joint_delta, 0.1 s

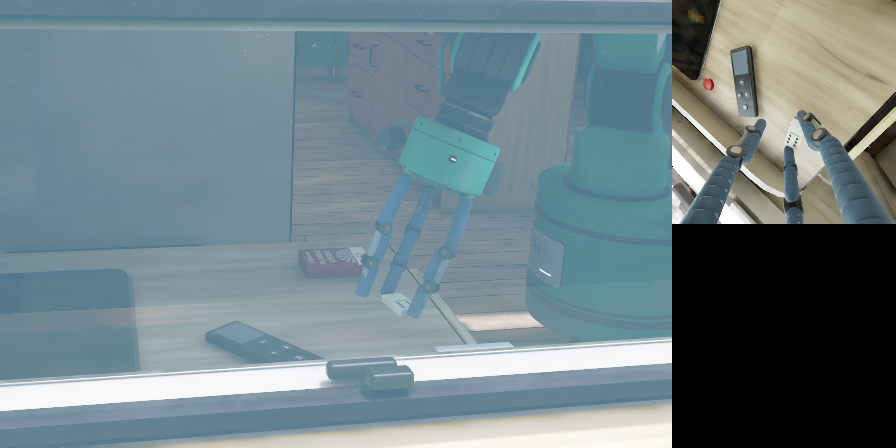R joints -50 24 20 80 -21 40 -99, 645 624 72, 37 8 -92, -25 -95 -19, 56. Torso joints 43. Camera 960 1654 519, -22 -92 -32, -97 22 4

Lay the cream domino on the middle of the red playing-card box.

R519469511534495486503496
